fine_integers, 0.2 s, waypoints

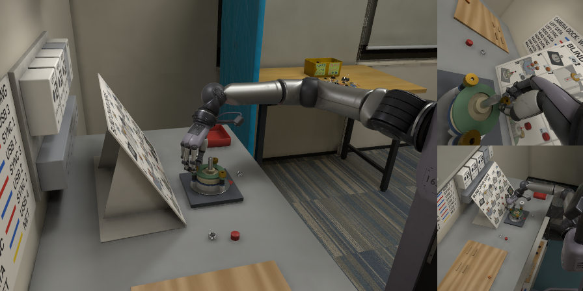R 442 -463 73, 10 5 -99, 88 45 11, 10, tips 13 28 104, 20 51 105, 4 50 105, -8 34 50. Base. Camera 872 263 546, -51 -74 -43, -83 56 4
44186,-46331,7307,16059,26286,1499,1004,1349,2812,10364,1956,5115,10531,428,5038,10470,-810,3368,5021,0,0,0

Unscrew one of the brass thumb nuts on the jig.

44229,-46420,7413,8504,29847,1829,0,1456,4589,9671,1769,3979,10132,512,4088,10010,-811,3367,4911,-6,-3,1
